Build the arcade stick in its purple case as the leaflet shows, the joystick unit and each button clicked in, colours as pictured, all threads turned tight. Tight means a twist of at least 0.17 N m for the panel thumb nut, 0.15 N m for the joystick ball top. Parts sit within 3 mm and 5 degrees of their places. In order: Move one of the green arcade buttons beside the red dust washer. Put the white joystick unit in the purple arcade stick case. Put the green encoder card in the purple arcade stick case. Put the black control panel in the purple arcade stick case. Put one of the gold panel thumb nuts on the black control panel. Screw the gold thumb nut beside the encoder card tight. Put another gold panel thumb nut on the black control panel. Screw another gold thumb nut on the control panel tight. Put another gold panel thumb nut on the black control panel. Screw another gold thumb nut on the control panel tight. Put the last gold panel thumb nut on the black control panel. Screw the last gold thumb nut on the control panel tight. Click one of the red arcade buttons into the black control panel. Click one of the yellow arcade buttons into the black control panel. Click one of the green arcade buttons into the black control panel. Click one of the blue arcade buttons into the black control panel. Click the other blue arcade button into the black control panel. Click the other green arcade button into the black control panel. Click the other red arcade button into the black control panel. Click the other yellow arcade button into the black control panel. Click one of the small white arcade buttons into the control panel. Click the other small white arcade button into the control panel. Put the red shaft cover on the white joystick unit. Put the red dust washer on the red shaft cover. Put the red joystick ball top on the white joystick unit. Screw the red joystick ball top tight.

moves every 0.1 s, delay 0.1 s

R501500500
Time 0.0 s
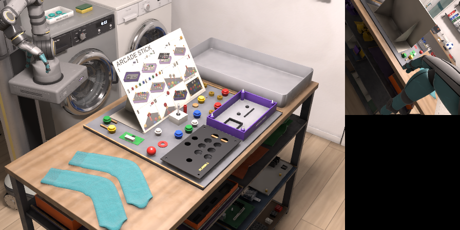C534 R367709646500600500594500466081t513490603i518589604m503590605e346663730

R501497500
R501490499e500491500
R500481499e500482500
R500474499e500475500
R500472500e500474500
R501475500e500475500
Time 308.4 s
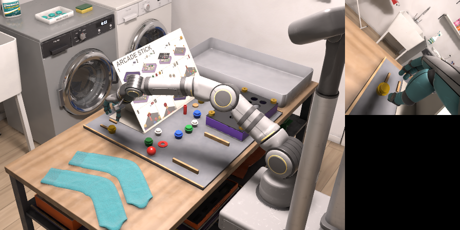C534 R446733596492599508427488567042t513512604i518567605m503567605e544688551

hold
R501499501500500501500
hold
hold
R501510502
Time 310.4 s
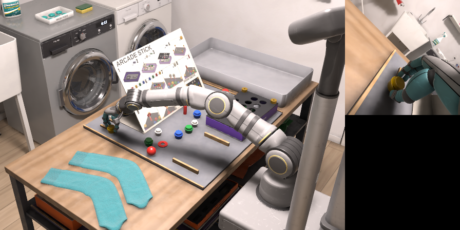C534 R445747598491599508426488567029t513519605i518560605m503560605e543692553

Rt500499500i500499500m500496500
Ri500502500m500495500
Rt500505499i499498500m501500500
Rt501510498i499496499m500500499
hold
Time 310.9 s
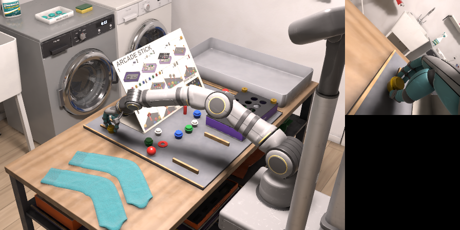C534 R445747598491599508426488567027t513519605i518559605m503558605e543692553

Rm500498499
Ri500496499m500497499
Rt500509498i500495499
Ri500494499m500496499
hold
Rt500510498
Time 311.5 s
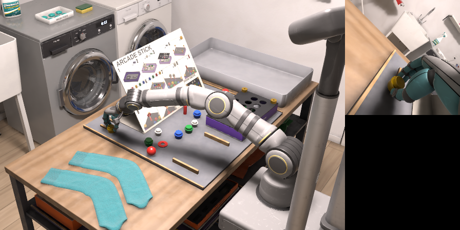C534 R445747598491599508426488567025t513521604i518559605m503559605e543692553

R501500500
hold
Ri500494499
R501500501t501510498m501495499
Rt501511498i500493499
Rt501511497
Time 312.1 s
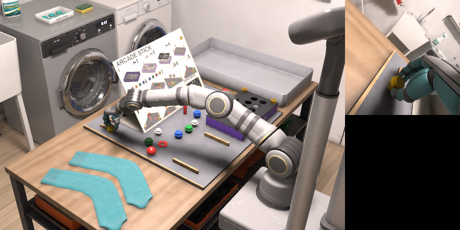C534 R445747598491599508426488567025t512522604i518559605m503559605e543691553

Rm500495498
R500497500t501513497i500492498m500494498
R500492500t501512497
R501480500
R502467500
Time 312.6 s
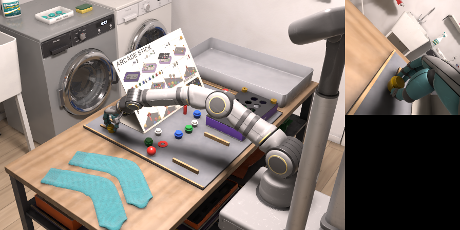C534 R445746598491599508426488567024t512522604i518558605m503559605e544691553

R507458497e511482501
R516458492
R526468486
R536484482
R537507482
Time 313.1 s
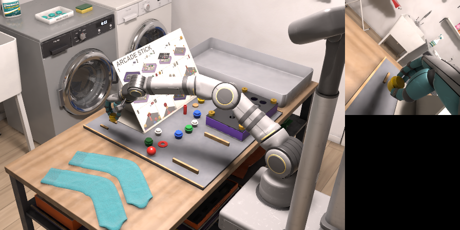C534 R452730594490599509426487566024t512522604i518558605m503559605e553677552

R531527486
R519538491
R509537495
R503526498
R501514499
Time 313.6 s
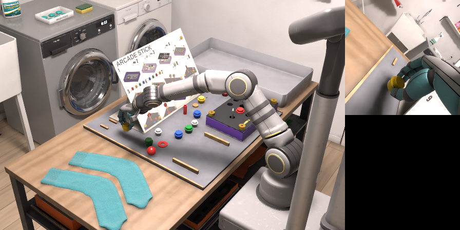C534 R461743590491599508426487566024t512522604i518558605m503559605e557671549

hold
hold
R500499501t502512497
hold
R500502501
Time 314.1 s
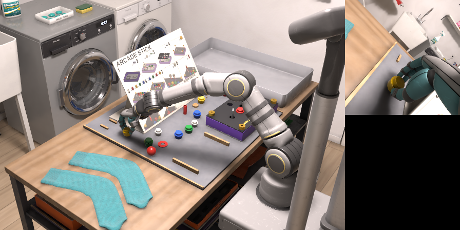C534 R461744590491599508426488566024t513522604i518558605m503559605e556672549

R501506501
R501509501
R501510501
R500508500t501506499i499496499m500497499
Rt499500500i500499500m500499500
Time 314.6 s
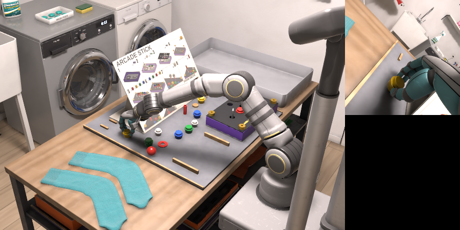C534 R461747590491599508426488566024t513522604i518558605m503559605e555672549

Rt500499500i500501500m500501500
Rt500499500i500502500m500502500
Rt500498500i500503500m500503500
Rt500498500i500504500m500504500
Rt500494500i500507500m500507500
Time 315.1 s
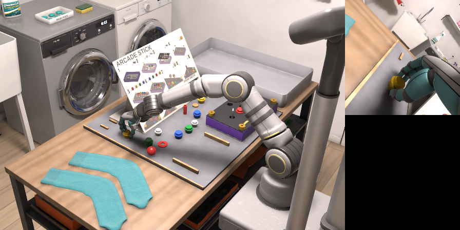C534 R461747590491599509426487566030t513519605i518561605m503561605e555672549

Ri500507500m500507500
Ri500506500m500506500
Ri499502500
Ri499498500m500499500
Rm500497500
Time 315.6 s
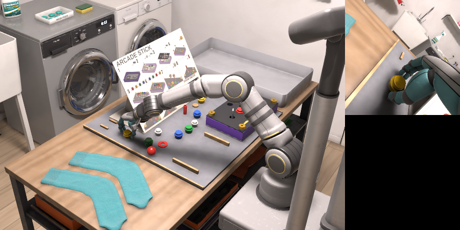C534 R461748590491599508426488566042t513514605i518568605m503568605e555673549

hold
hold
hold
R501489501
R500478501499501499500t500501500i500498500m500499500
R498466501495505495500t500504500
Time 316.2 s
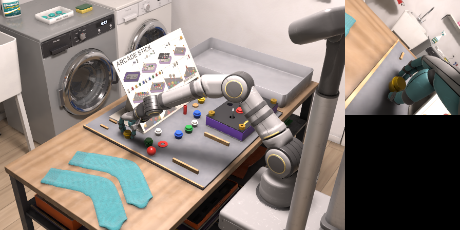C534 R461745590491599508427488567039t513514605i517565605m503565605e556672549

R497463501491508491500t500501500
R498472500492507492500
hold
hold
hold
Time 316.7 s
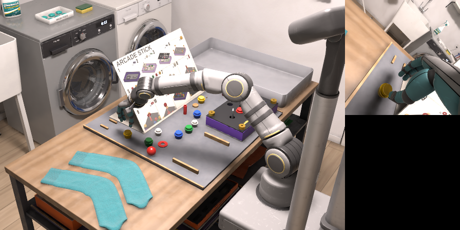C534 R461735590500600500431500573037t513515605i517564605m503565605e555674551

hold
R501504501
R501509502
R501516503
R500520503
R500520503
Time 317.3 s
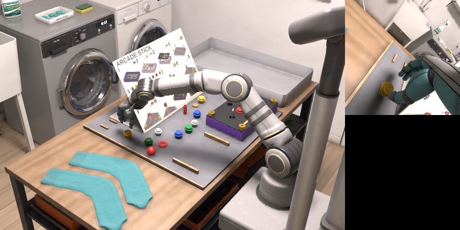C534 R461739590500600500431500573037t513515605i517564605m503565605e554675551

R500517502e498507505
R501514501
R501512500
hold
R500503500
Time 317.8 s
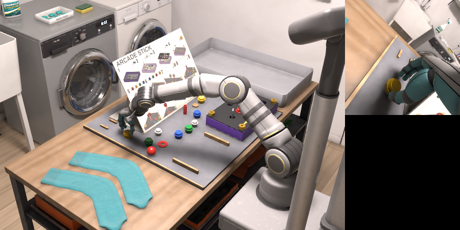C534 R461746591500600500431500573037t513515605i517564605m503565605e553677553

hold
Rt500502500i500498500m500497500
Rt500505500i500496500m500495500
Ri500496500
Rt500505500i500496500m500495500
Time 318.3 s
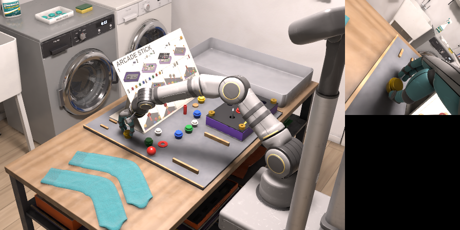C534 R461746591500600500431500573030t513518605i517561605m503561605e553677553

Rt500504500i500496500m500495500
Rt500504500i500496500m500495500
Rt500505500i500496500m500495500
Rt500505500i501496500m501500500
Rt499500500i501496500
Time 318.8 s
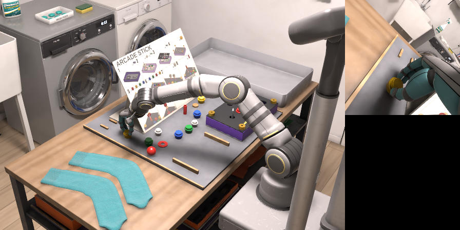C534 R461746591500600500431500573022t513522605i517556605m503556606e553677552

Rt500503499i500499500m500498499
Rt500508498i499496499m500495499
Rt501512497i499495498
Rt501511497
Ri500494498m500495498
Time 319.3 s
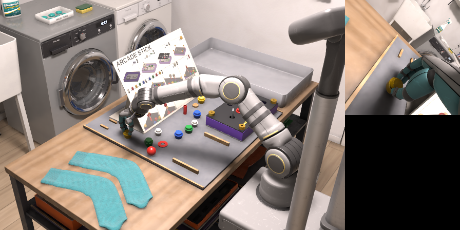C534 R461746591500600500431499573020t513523604i517555605m504556606e553677552

hold
Rm500494498
hold
hold
R502483500
R505465499
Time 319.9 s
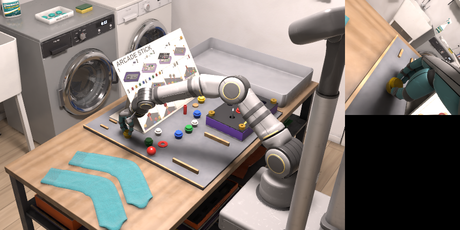C534 R461745591500600500431500573019t513523604i518555605m503555605e554677552

R515449497
R527446494
R541452492
R552460492t501511497i499493498m500497499
R560471494t501513497i499492498
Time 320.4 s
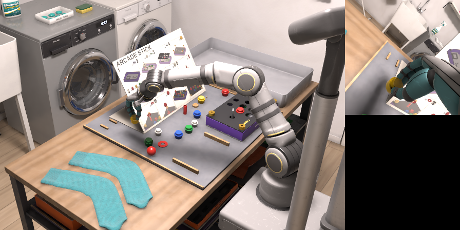C534 R473724588499600501431499573019t513523604i518555605m503554605e567663546

R564478497t501514496i499491497m500496498
R566484501
R567488505
R568492509499500499500i500491498m501496499
R568494512
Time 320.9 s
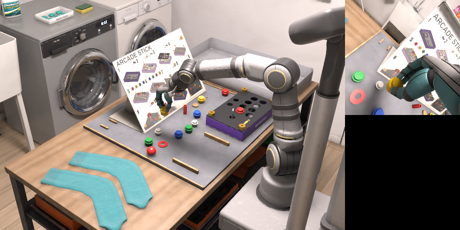C534 R505717589500600500431499573018t513524604i517555605m503554605e585651528

R567496515
R566496518
R564498522
R563499525
R562501528
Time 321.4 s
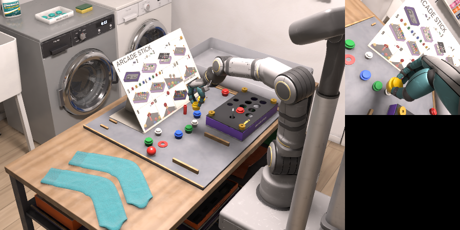C534 R531716597499600500431500573018t513524604i517555605m504554605e588650513

R561502530
R560504533
R558506536
R555508540
R552511542
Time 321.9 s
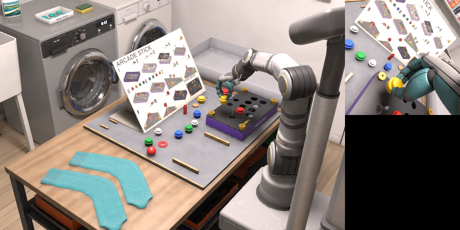C534 R560718613500600500431500572018t513524604i517555605m504554605e591650520

R548516544
R543523543
R531531534e513510539
R519534523
R508525511
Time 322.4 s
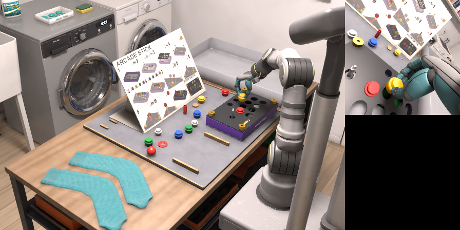C534 R575728628500600500431500572018t513524604i517555605m504554605e596654538

R502512504
hold
hold
R499500500
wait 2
R499500500
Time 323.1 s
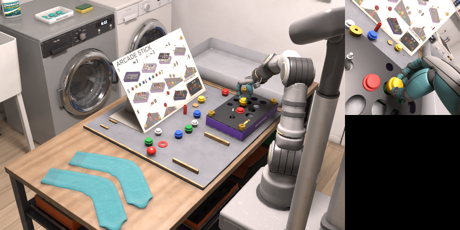C534 R575731629500600500431500573018t513524604i517555605m504554605e596654540

R498500500
hold
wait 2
R500503500502500501500
R501507500504500502500
R501510500
